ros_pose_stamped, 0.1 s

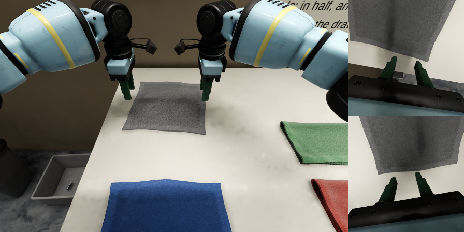R 647 -98 893, 0 1 -100, 100 0 0, 45. L 649 144 895, 0 0 -100, -100 1 0, 44. Base. Head 0 46. Camera 223 0 1218, 70 0 -72, 0 -100 0
right_pose: {position: {x: 0.6466, y: -0.0975, z: 0.8934}, orientation: {x: -0.708, y: -0.706, z: 0.000, w: 0.004}}
right_gripper: {position: 0.0451}
left_pose: {position: {x: 0.6495, y: 0.1441, z: 0.8946}, orientation: {x: -0.703, y: 0.711, z: 0.000, w: 0.000}}
left_gripper: {position: 0.0437}
base: {forward: 0.0000, left: 0.0000, turn_left: 0.000}
head: {pan: 0.000, tilt: 0.801}

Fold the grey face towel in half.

right_pose: {position: {x: 0.6486, y: -0.0975, z: 0.8914}, orientation: {x: -0.708, y: -0.706, z: 0.000, w: 0.004}}
left_pose: {position: {x: 0.6525, y: 0.1431, z: 0.8926}, orientation: {x: -0.703, y: 0.711, z: -0.001, w: 0.000}}
base: {forward: 0.0001, left: 0.0000, turn_left: 0.000}
